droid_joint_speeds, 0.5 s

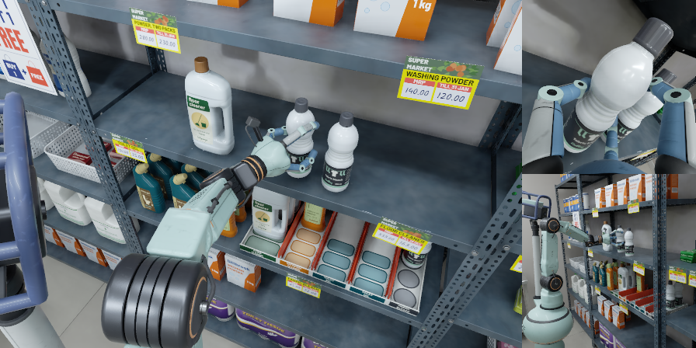R joints -16 -5 120 54 -47 42, 569 3 521, 94 -35 2, -35 -93 4, 75, tips 0 -35 148, 39 32 146, -41 32 147. Torso joints 313. Base. Camera -122 -197 1071, 66 29 -69, 40 -91 0

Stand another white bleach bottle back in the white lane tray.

[0.28, -0.37, 0.37, -0.14, 0.16, 0.18, 0.58, 0.000, 0.000, 0.000, 0.000, 0.000, 0.000, 0.000, 0.000, 0.000, 0.000, 0.000, 0.000, 0.000]
